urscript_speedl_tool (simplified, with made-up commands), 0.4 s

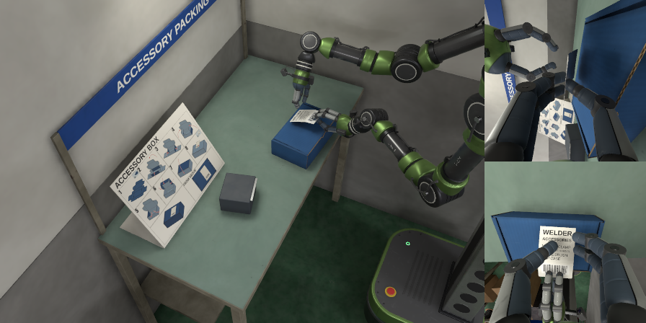R 155 1282 1382, -3 100 -2, 44 3 90, 22, tips 0 -20 145, 12 19 147, -12 19 147. L 219 1305 1314, -82 15 55, 12 99 -9, 0, tips 0 6 145, 12 -5 145, -12 -5 146. Base. Camera 2259, -4 76 65, 100 5 0

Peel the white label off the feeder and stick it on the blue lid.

right: speedl(in_tool([-0.016, -0.015, 0.017, 0.00, 0.00, 0.00]), a=5)
right: rq_move(209)
right: set_thumb([0.000, 0.000, 0.000])
right: set_index([0.000, 0.000, 0.000])
right: set_middle([0.000, 0.000, 0.000])
left: speedl(in_tool([-0.002, 0.031, 0.001, -0.58, 0.00, 0.01]), a=5)
left: rq_move(255)
left: set_thumb([0.000, 0.003, 0.003])
left: set_index([0.000, 0.000, 0.000])
left: set_middle([0.000, 0.000, -0.003])
set_base([0.000, 0.000, 0.000])
